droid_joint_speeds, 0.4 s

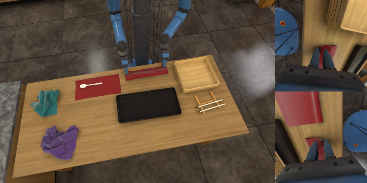R joints -1 -38 123 -1 -60 -88, 291 -212 27, 42 0 -91, -91 0 -42, 23. L joints -43 -32 120 -18 -69 -44, 287 110 25, 43 -1 -90, 90 -1 43, 17. Torso joints 759. Base. Camera 1021 -232 1121, -44 6 -90, 18 98 -2

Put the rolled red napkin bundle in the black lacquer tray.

[0.01, 0.00, 0.02, 0.01, -0.02, -0.01, 0.72, 0.00, 0.00, 0.02, 0.01, -0.03, 0.00, 0.72, 0.000, 0.000, 0.000, 0.000]
